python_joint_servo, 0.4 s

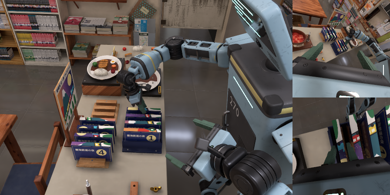R joints 85 47 -89 84 -83 96 -137, 424 -308 116, -41 5 -91, 12 99 0, 33. L joints 57 78 -14 133 -65 55 20, 360 215 478, 45 -79 -42, -68 -60 41, 110. Torso joints 505. Base. Camera 506 628 977, -7 -76 -64, -100 8 2
right.servo_j([1.482, 0.826, -1.553, 1.461, -1.441, 1.684, -2.384])
right.gripper.move(0.033)
left.servo_j([0.999, 1.358, -0.246, 2.326, -1.142, 0.958, 0.353])
left.gripper.move(0.110)
torso.move(0.505)
base.move(0.000, 0.000, 0.000)

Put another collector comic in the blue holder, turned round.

right.servo_j([1.537, 0.838, -1.496, 1.420, -1.336, 1.693, -2.120])
left.servo_j([0.998, 1.357, -0.248, 2.325, -1.144, 0.958, 0.352])
